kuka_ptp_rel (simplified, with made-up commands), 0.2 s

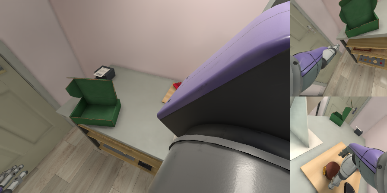R joints 42 99 -117 62 38 62 35, 86 -639 874, 0 0 -100, 90 43 0, 95, tips 15 -8 124, 21 101 126, 4 102 125, -13 103 122. L joints 71 69 -82 129 37 -52 49, 396 179 931, 0 0 -100, -91 42 0, 30, tips 55 -104 74, 26 -143 97, 4 -153 102, -18 -145 97. Torso joints 499. Base. Head -53 47. Camera 95 -63 1392, 41 -54 -73, -80 -60 0

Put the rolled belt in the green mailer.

R: PTP_REL {A1 -1.30, A2 -5.69, A3 -3.97, A4 -5.22, A5 6.20, A6 2.38, A7 -2.20}
R: GRIP(95.2)
L: PTP_REL {A1 -0.03, A2 0.11, A3 0.00, A4 0.02, A5 0.00, A6 0.11, A7 -0.02}
L: GRIP(29.5)
